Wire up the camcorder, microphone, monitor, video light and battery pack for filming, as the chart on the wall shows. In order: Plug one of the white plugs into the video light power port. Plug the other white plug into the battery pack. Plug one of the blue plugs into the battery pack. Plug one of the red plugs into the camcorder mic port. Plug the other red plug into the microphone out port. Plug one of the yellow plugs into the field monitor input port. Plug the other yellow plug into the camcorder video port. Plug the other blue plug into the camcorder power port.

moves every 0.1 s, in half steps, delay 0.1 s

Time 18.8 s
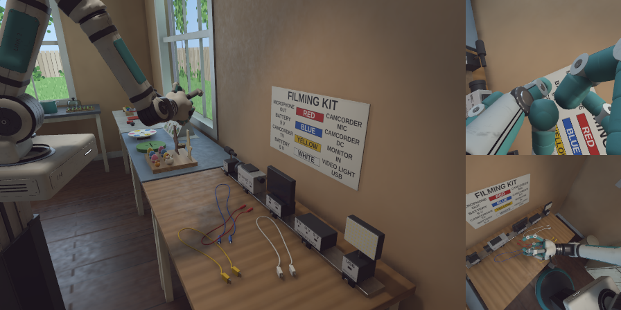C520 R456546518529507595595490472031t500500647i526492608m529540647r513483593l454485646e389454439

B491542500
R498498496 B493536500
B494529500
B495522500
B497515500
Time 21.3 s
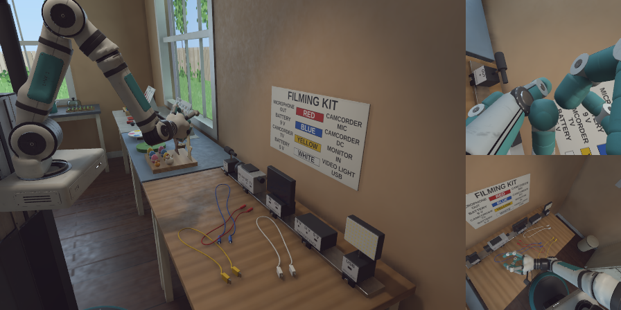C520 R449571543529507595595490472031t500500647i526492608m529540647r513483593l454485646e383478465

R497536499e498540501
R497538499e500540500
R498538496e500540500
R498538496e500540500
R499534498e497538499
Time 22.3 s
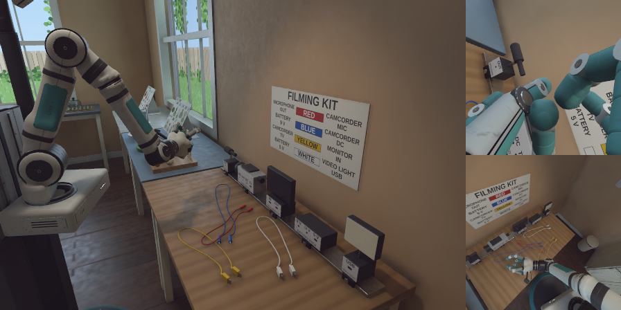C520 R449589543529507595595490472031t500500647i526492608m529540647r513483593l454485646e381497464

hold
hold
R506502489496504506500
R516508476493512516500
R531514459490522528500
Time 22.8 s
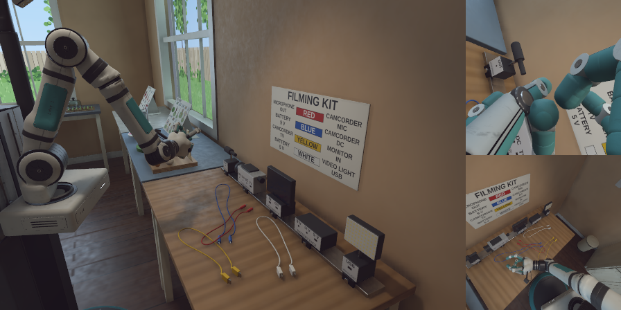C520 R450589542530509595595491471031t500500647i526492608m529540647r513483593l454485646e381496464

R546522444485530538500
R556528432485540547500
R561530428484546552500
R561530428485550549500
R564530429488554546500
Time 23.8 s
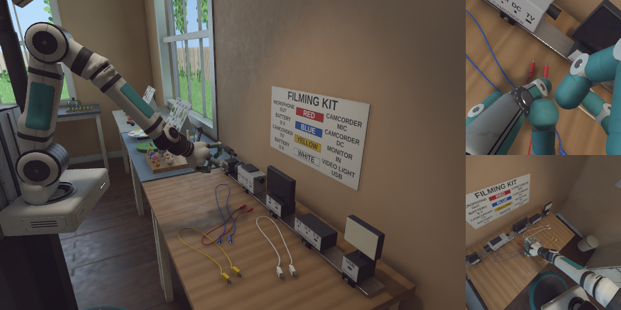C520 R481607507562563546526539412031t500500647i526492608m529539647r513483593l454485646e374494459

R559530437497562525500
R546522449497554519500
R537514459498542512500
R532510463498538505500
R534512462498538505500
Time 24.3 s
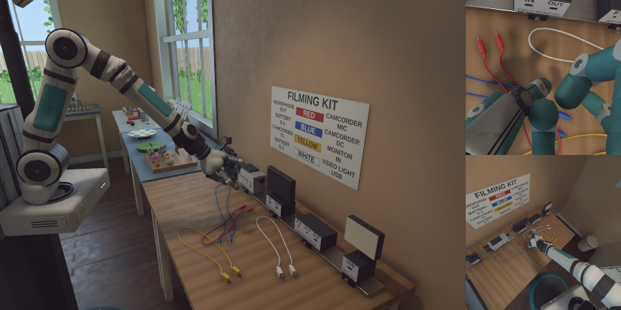C520 R496615491562577512471537412031t500500647i526492608m529539647r513483593l454485646e384498462

R544518454496548506500
R555528443496562506500
R559532437496570502500
R561532437496572495500
R559530437494572490500
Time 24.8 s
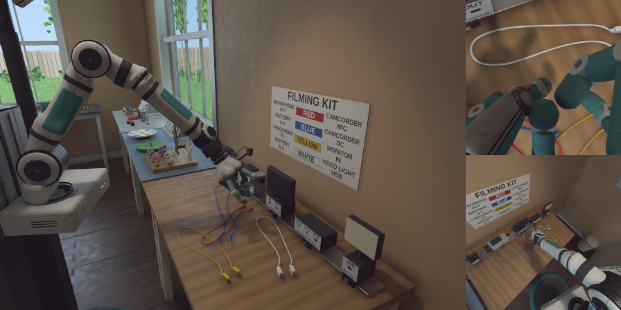C520 R509622476556580479430533437031t500500647i526492608m529539647r513483593l454485646e399506467

R557530438492570486500
R556530441492568481500
R554530441491566478500
R551530445492562475500
R548530448491556473500
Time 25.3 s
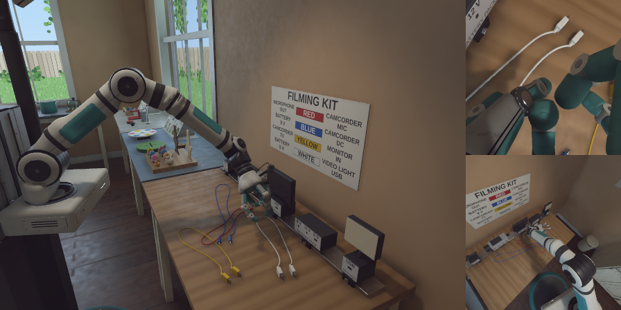C520 R524630458540571442410542490031t500500647i526492608m529539647r513483593l454485646e419526472

R542530450492550471500
R538532454492544471500
R529540456495534476500
R521550457495522483500
R512544467498510490500
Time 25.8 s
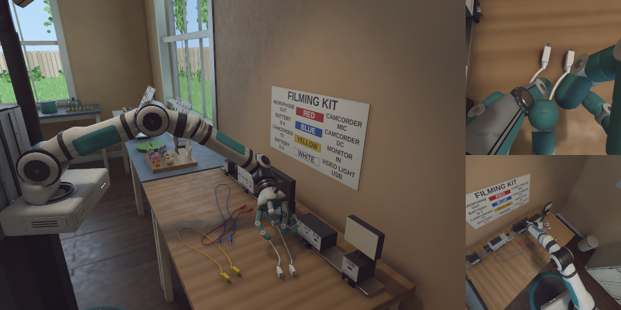C520 R535639445524559423426563525031t500500647i526492608m529539647r513483593l454485646e433552472

R502530480
R498512490
R498504496
hold
hold
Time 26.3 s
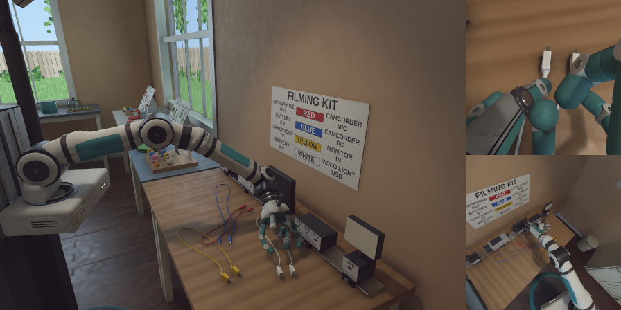C520 R537647440523557422431566528031t500500647i526492608m529539647r513483593l454485646e436560470

Rt500502497m495494500l509503500
Rt500516486m495494503l508502503
Rt500518483m495494503l508502503
Rt500517481m495493502l508502502
Rt500512482m494492501l509503501
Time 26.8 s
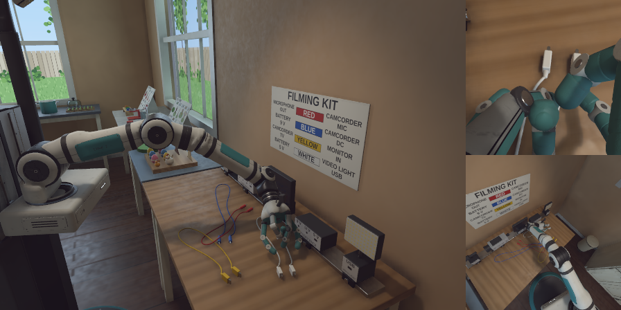C520 R537647440523557422430566528035t500514634i526492608m524534649r513483592l461487649e436560470

Rt500511481m493491500l510504500
Rt500511480m493490499l511504499
Rt500510478m492489497l512504498
Rt500510476m493490497l511503497
hold
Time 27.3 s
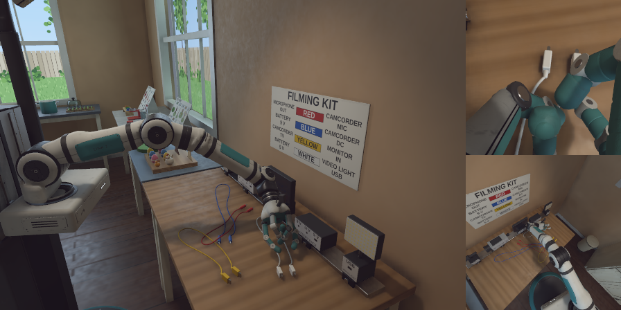C520 R537647440523557422430566528028t500519621i526492608m514520648r513483586l477493648e436560470

hold
R501504491
R501512482
R504522468
R508528460
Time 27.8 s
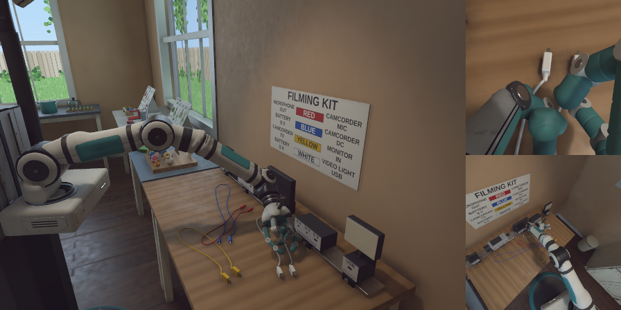C520 R538649437523557422430566528024t500520615i526492608m511515647r513483585l482494646e436561470

R507530465
R504528477
R501522487
R499518492
R498510496
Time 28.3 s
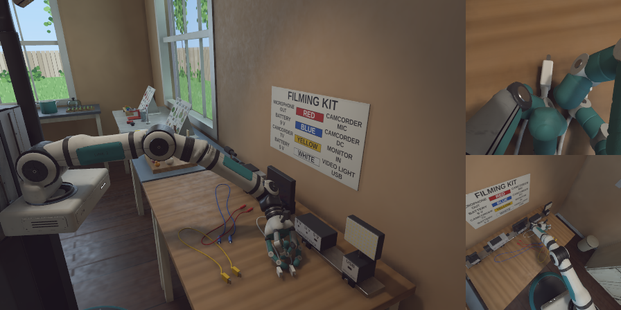C520 R539657431523558422430566528024t500520615i526492608m511515647r513483586l482494646e438568466

hold
Rl501501500
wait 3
R497500499
hold
Rl499500500
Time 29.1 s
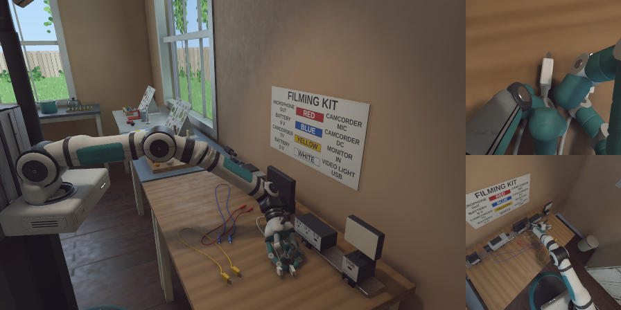C520 R539658431523557422430566528024t500520614i526492608m511514646r513483586l483494646e438569466

R498500496l499500501
Rl498501501
Rl497501502
Rm499502500l496502502
Rm499501500
Rl495502502
Rl494502501
R497494499l493502501
R497488497
R497494499
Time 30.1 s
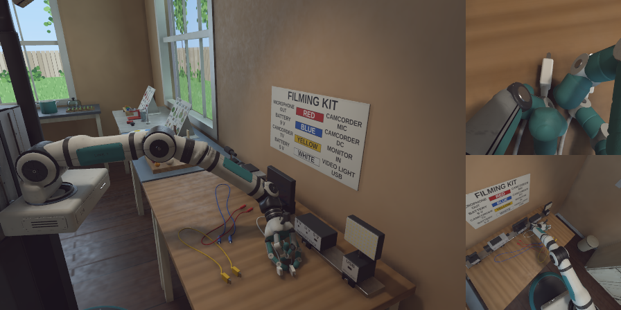C520 R539658431523557422430566528024t500520614i526492608m511515646r514483585l482495647e438569466

R499502498l500499500
R499504498l504498499
Rl507498499
R497500497l509499499
Rl504500500
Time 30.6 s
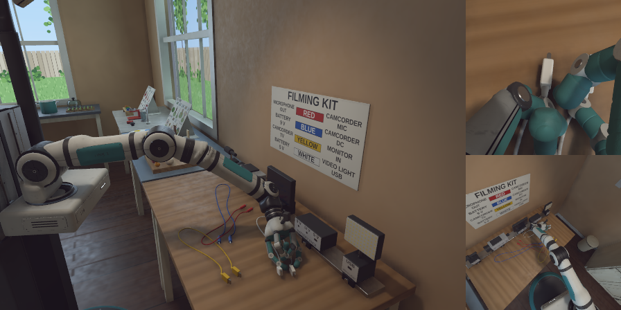C520 R539658431523557422430566528024t500520614i526492608m510515646r514483585l482494647e438569466

Rl499501500
Rm499499500l499502500
Rm492488494l516507490
Rm490486490l516506490
Rm490486490l516505489
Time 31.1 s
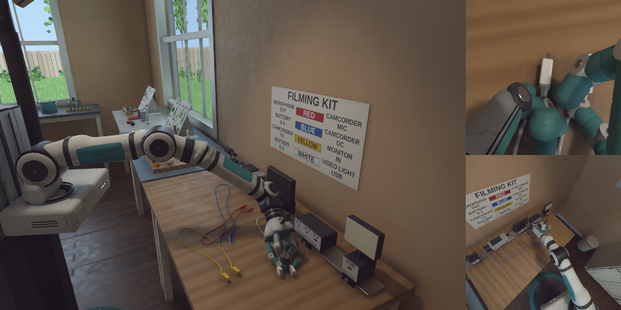C520 R539658431523557422430566528022t500520614i526492608m509512645r514483585l488496645e438569466

Rm489488489l515506488
Rm487489489
Rm487490489l513508489
hold
hold
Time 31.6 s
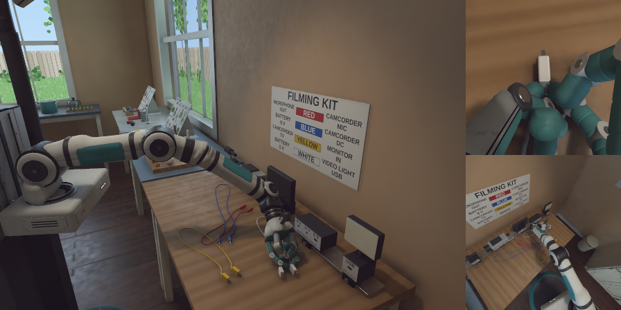C520 R539658431523557422430566528019t500520613i526492608m508507643r514483585l494496641e438569466

hold
R499486498
R499470498
R497446499
R497428497496498502500
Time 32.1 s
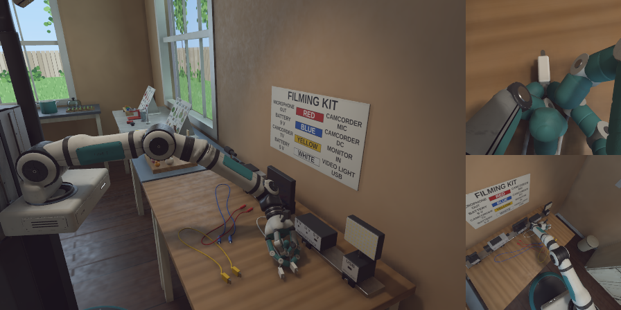C520 R539655431523557422430566528019t500520614i526492608m508507643r514483585l494496641e438566466

R503426490483486507500
R507438484469472513500
R509462479459464517500
R512484476454458521500
R513496473453456523500
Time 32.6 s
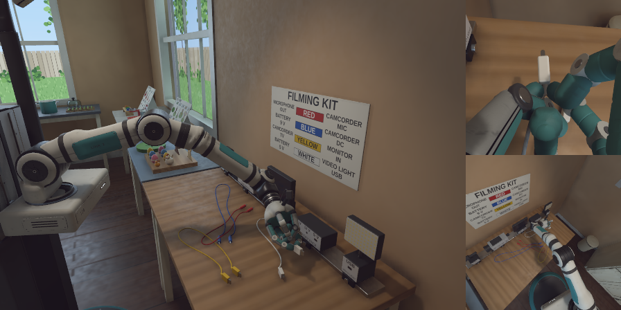C520 R541638428534543416422563501019t500521614i526492608m508507643r514483586l494496641e435555466

R513498473453456523500
R512500471453456523500
R512502471453454523500
R513502469456454524500
R515502468456454524500
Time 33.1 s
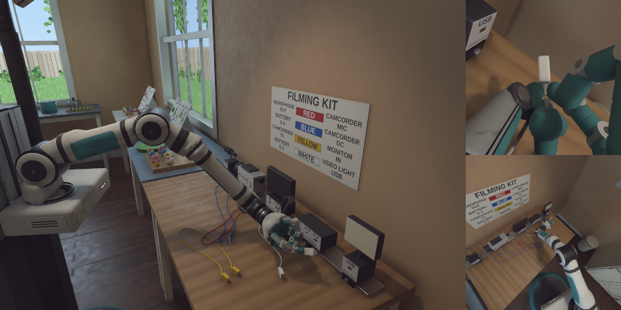C520 R546637421562518423423531445019t500520614i526492608m508507643r514483585l494496641e436554461

R516502465455454523500
R515502464455452523500
R517502463455452523500
R520502464454452519500
R522506465453452517500
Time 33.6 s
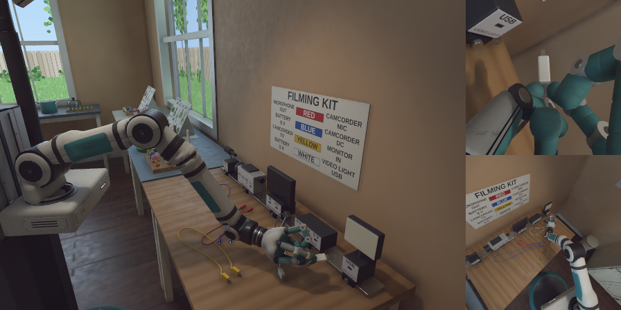C520 R552638413587508451453485413019t500521613i526492608m508507643r514483586l494496641e435552447

R526510468454454514500
R534520484463464509500
R539530501473474507500
R533528512486486503500
R520516511496496500500
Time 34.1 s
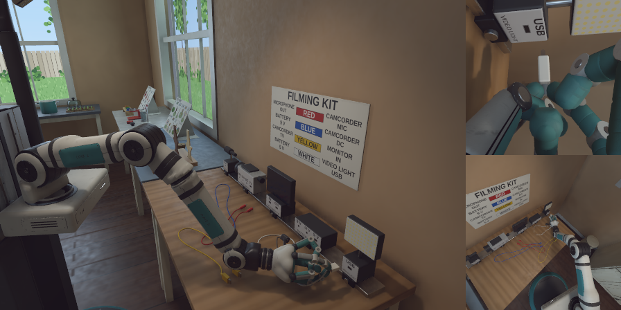C520 R561644409598507483489448416020t500520614i526492608m508507643r514483585l494496641e436560434

R507506508
R501498502
R500496500
hold
R500498500
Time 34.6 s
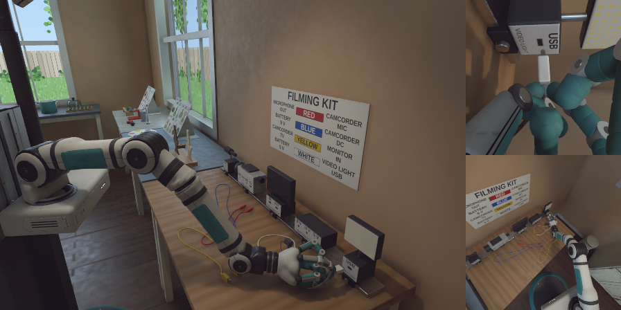C520 R563647410599507484490446417020t500521613i526492608m508506643r514483585l494496641e437565434

R506500498
R514504497
R517504500
R514500503
R508498503
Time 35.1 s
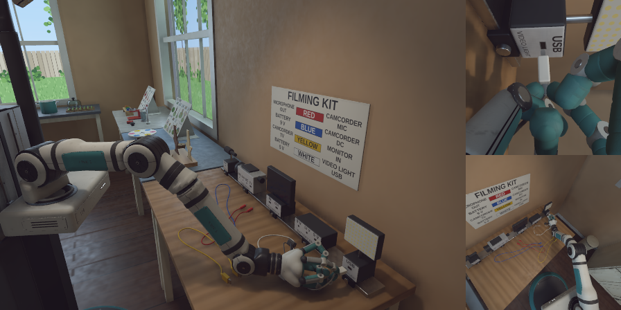C520 R566648410599507484490446416020t500521614i526492608m508506643r514483585l494496641e437568434

hold
hold
hold
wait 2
R498496501
hold
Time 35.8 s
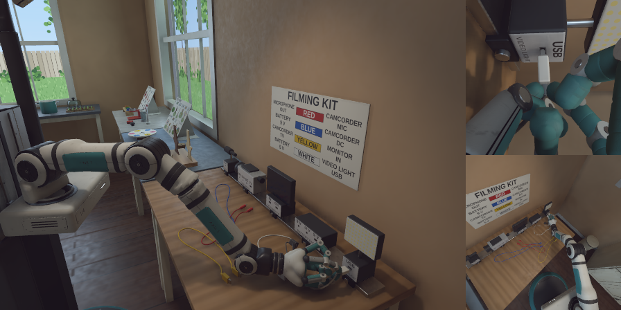C520 R568648410599507484490446416020t500521614i526492608m508506643r514483585l494496641e437569434

R498498501
hold
R498498501
hold
R501498502
R503498503
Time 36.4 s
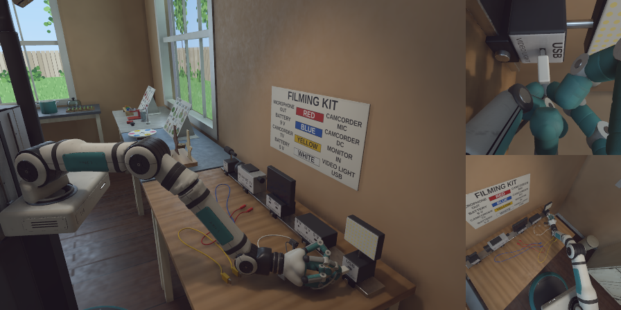C520 R568648411599507484490446416019t500521613i526492608m508506643r514483585l494496641e437569435

R504498505
R507496506
R509496507
R510496509
R509496511
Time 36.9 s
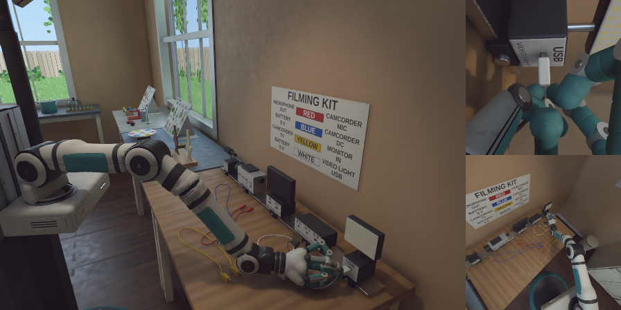C520 R569648411598507484490446416020t500521614i526492608m507508643r514483585l493498641e438570435

R512496513
R512496514
R513496516m490486489l516503488
R515494516l517502488
R515494516m491485489l517503489
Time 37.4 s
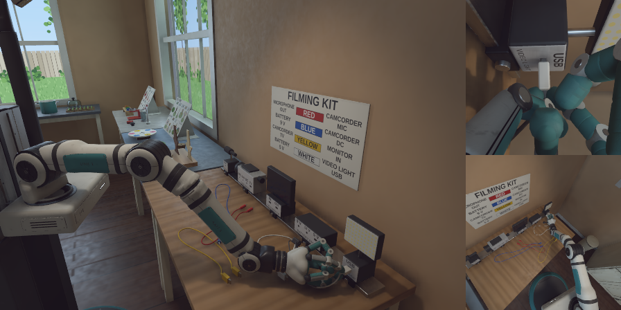C520 R570648413598507483490446416021t500521613i526492608m505511643r514483585l491500642e438571436

hold
hold
hold
Rm505507500l492497500
hold
Rm506506500
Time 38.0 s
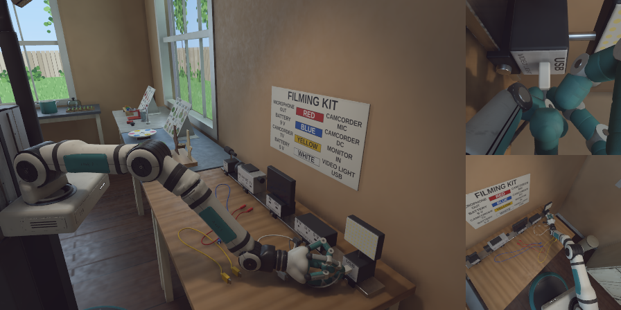C520 R571648413598507483490446416022t500521613i526492608m504512643r514483584l490501642e438572437

Rm506506499l493495500
Rl493495499
Rm501502499l493495499
Rl491496501
Rl489497503
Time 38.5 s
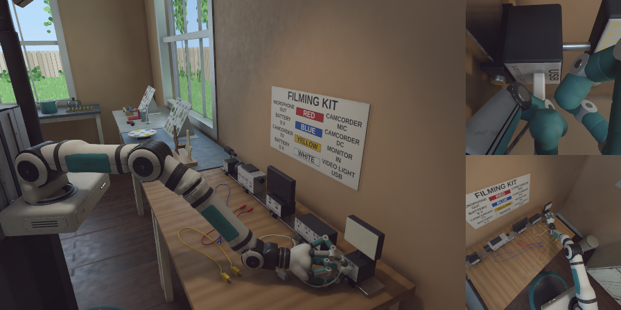C520 R573647415599507484490446417029t500521613i526492608m511520641r514483584l481496640e438572437

Rl488498505
Rl490501505
Rl494503504
Rl498504503
R493506499l503503501
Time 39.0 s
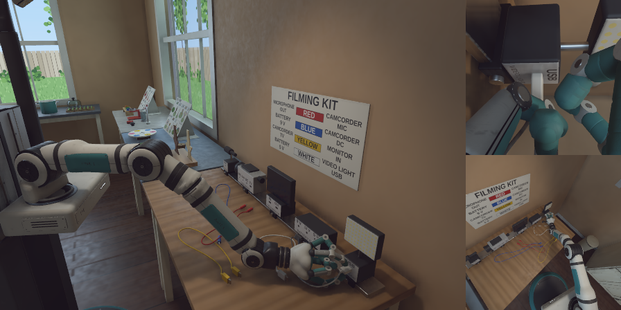C520 R573646415599507484490446416028t500521613i526492608m511520641r514483584l475496644e438571437

R484502502l507501498
R471494503l509498495
R454480499l506495496
R441470492502502499500m500498502l503496499
R429464486510508498500m498494502l499498503
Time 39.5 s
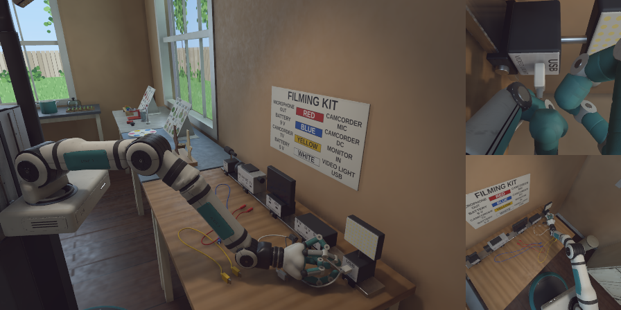C520 R567646415599507484491446416028t500521613i526492608m511520641r515483584l483497641e437565437

R425462485522518495500m498493501l501500503
R438472506536530492500m499495502l501500503
R452484530547542487500m501499503l500500503
R461494542552548483500
R462496544550550480500
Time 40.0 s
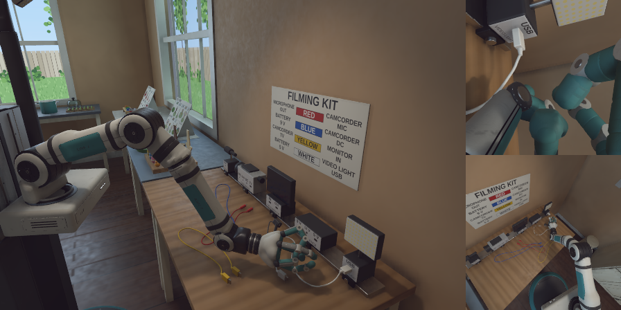C520 R549638416594508466470469410025t500521613i526492608m510514645r515483584l483495645e434549443

R464496545549552478500
R466496544549552476500
R468496543548552474500
R469496541548552474500
R470498538548550474500
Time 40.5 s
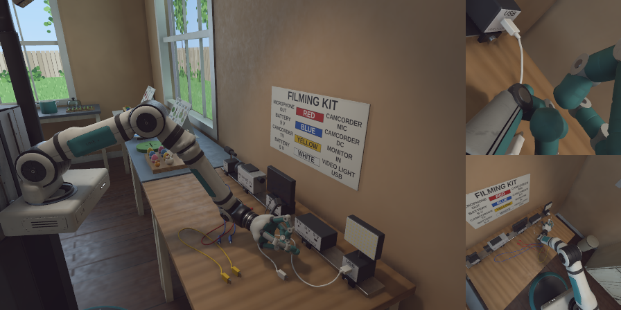C520 R540638427572514432430519431026t500521612i526492608m511515646r515483584l483495647e433547462

R472498537547550472500
R476498536548552474500
R477498533549552476500
R475498529549550476500
R477504524547548477500
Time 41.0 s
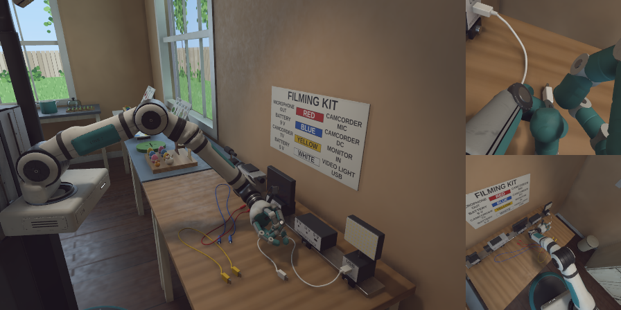C520 R532638436540535415420558486026t500521613i526492608m511515646r515483584l483495647e432548472

R483520511540542482500
R488538496530532488500
R495538487517518495500
R498528486
R498514490
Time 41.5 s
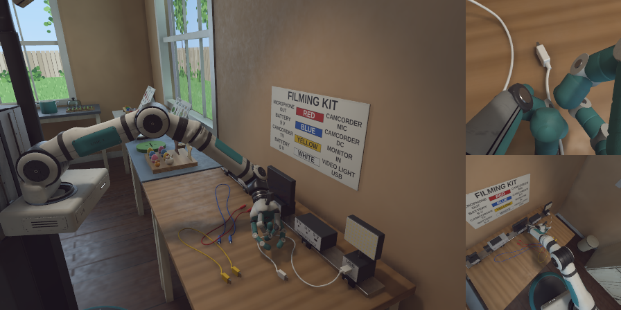C520 R527646439519557420432566531026t500521612i526492608m511515646r515483584l483495647e433551471

R498504494500500500500
hold
hold
hold
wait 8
R499500492500492500500
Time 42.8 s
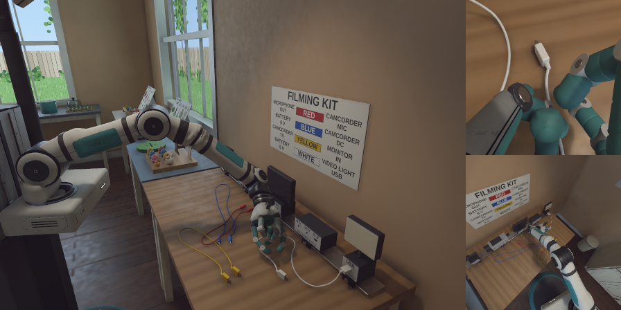C520 R527648438519557420432566532026t500521613i526492608m511515646r515483584l483495647e434553470

R498504486500484500500
R497506477499478498500
R498508473499472498500
R497510471500468500500
R497510471500468500500
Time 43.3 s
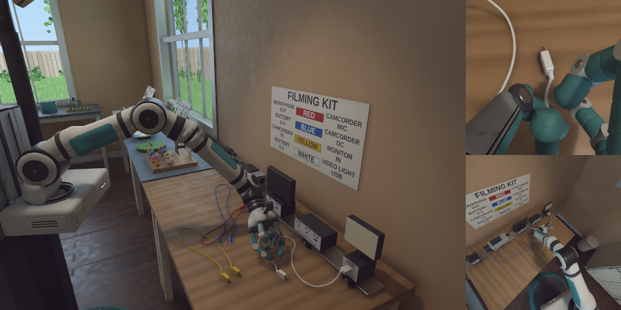C520 R528650433534557425428567517026t500521612i526492608m511515646r515483584l483495647e432546467

R498510473500468500500
R499512472500470500500
R498516475502474499500
R497520477502480499500
R499520487502488499500
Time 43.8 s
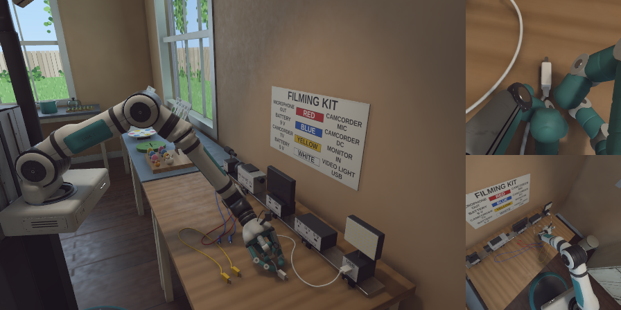C520 R528654426553557437425567497026t500521613i526492608m511515646r515483584l483495647e430540460

R500518494
R499510498
hold
hold
Rm495493500l508502499
R499498498m490486490l516505490
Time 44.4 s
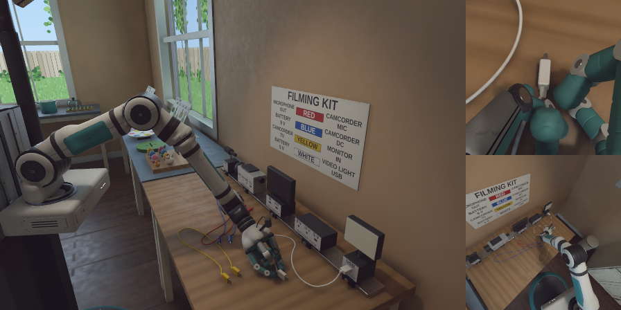C520 R528658425555557439426567495026t500521612i526492608m511515646r515483584l483495647e431541459

Rm490486490l516505490
Rm490486489l516505489
Rm489488489l514507489
Rm488489489l514508489
Rm488490489l513509489
